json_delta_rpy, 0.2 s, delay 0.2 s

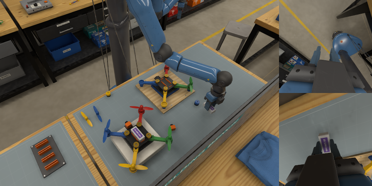R 579 -299 859, 1 0 -100, -62 -79 -1, 31. L 191 480 910, 0 0 -100, 18 -98 0, 33. Base. Camera 437 -993 1720, -23 58 -78, 93 38 0

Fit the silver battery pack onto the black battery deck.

{"right": {"position": {"x": -21.9, "y": 6.3, "z": 17.0}, "rotation": {"roll": 0.0, "pitch": -0.4, "yaw": 14.6}, "grip": 0.00}}
